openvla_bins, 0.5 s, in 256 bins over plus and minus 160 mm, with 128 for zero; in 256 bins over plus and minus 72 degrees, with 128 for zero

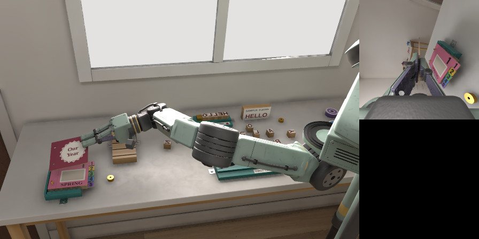R -296 71 1057, -93 34 -14, 12 64 76, 2. Base. Camera 815, 2 -81 -58

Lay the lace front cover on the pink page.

120 164 142 111 134 124 0 128 128 128
